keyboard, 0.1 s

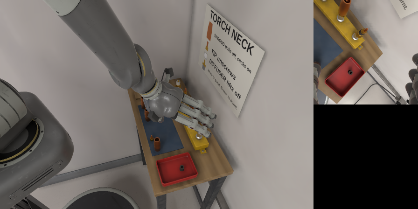R 66 507 405, 50 86 11, 80 -40 -46, 152, tips 0 -93 176, 30 91 178, 0 90 178, -30 90 178. Base. Camera 1611, -2 73 69, 100 3 0

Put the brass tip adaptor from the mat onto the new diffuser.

> f1 s1 k1 q5
